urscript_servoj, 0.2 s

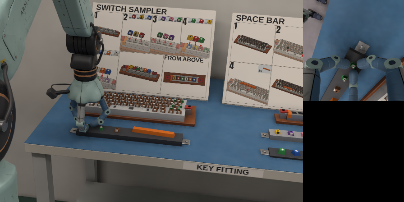R joints 2 43 96 0 34 0, 508 -17 815, -1 0 -100, 100 -3 -1, 16, tips 0 -16 133, 14 8 133, -14 8 133. Torso joints 280. Base. Camera -449 -301 1387, 89 10 -44, 13 -99 4
servoj([0.0307, 0.7497, 1.6781, 0.0048, 0.5880, -0.0033])
rq_move(226)
set_thumb([0.000, -0.016, 0.133])
set_index([0.014, 0.008, 0.133])
set_middle([-0.014, 0.008, 0.133])
set_torso([0.280])
set_base([0.000, 0.000, 0.0000])

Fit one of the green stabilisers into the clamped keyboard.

rq_move(242)
set_thumb([0.000, -0.011, 0.133])
set_index([0.010, 0.006, 0.133])
set_middle([-0.009, 0.006, 0.133])
